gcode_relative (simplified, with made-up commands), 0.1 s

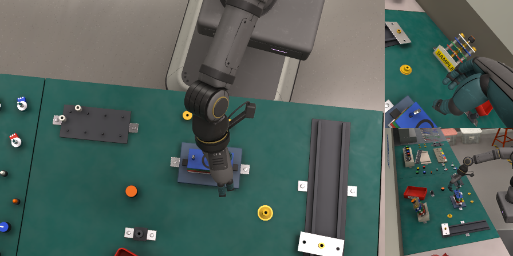R 537 61 146, -1 9 -100, 93 36 3, 30, tips 13 18 105, 18 60 106, 4 61 105. Base. Camera 703 50 1344, -20 -6 -98, -27 96 -1

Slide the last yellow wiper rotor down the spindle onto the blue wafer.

G91 G1 X7.2 Y16.7 Z-13.2 A0.0 B-0.3 C2.6 S22.9
M100 (thumb) 0.0 0.9 -1.0
M100 (index) 0.0 -1.4 -1.0
